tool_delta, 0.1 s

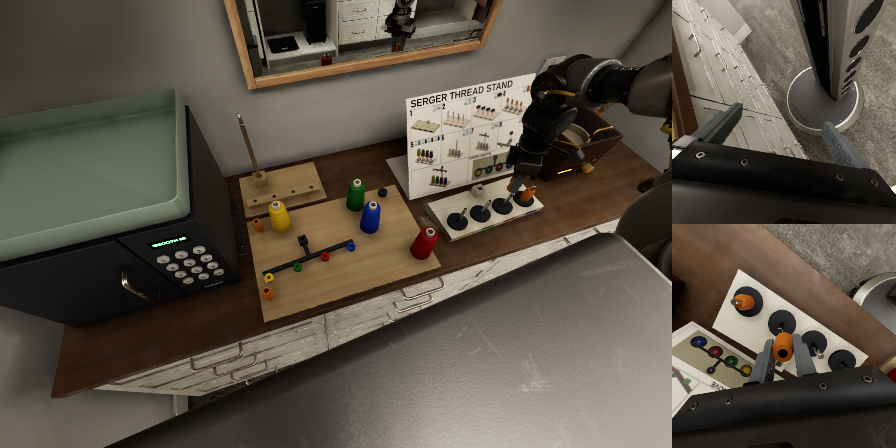R 492 592 512, 15 99 -7, -40 0 -91, 24. L -215 711 -77, 64 75 17, -39 51 -77, 110. Base. Head -22 57. Camera 1620, 0 84 54, 100 0 0

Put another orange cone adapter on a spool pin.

R512495504500501501476 L499500500500500500500 B500500500 E501500
